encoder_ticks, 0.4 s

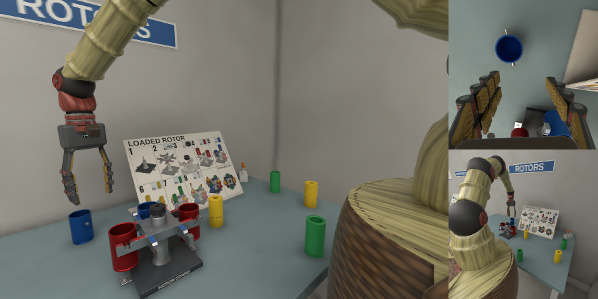R joints -44 46 19 58 0 57 15, 569 527 150, 0 -1 -100, 49 -87 1, 70. Torso joints 280. Base. Camera -45 396 349, 91 -38 -18, -39 -92 -2
1543,2567,2269,2710,2046,2696,2223,70,280,0,0,2048

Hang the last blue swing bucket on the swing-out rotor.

1536,2679,2220,2595,2051,2737,2170,70,280,0,0,2048
